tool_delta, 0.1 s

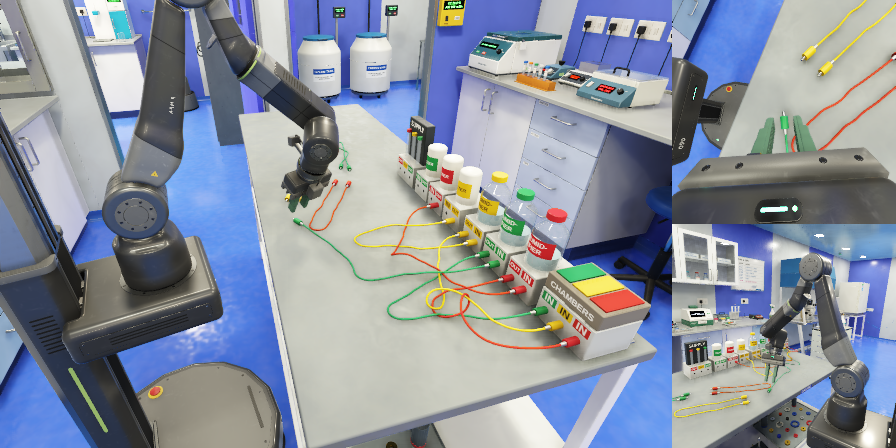R -104 486 875, -31 88 36, 76 0 65, 27. Base. Camera 547, -1 53 85, 100 2 0

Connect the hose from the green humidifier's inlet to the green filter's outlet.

R498500503500500500500
